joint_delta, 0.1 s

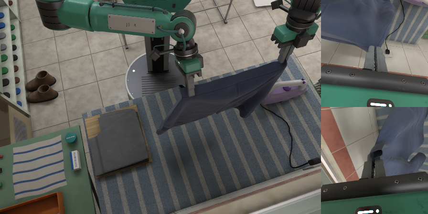R joints 115 11 -94 88 83 -77 -23, 659 82 1355, 55 13 -82, -80 -19 -57, 4. L joints -37 121 59 102 106 -91 51, 572 390 1382, 24 6 -97, -24 97 0, 3. Torso joints 782. Base. Camera 987 -28 2037, -38 2 -93, 6 100 -1

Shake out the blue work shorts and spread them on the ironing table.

R551510536499545458484502 L553516526479540439498501 B501500500
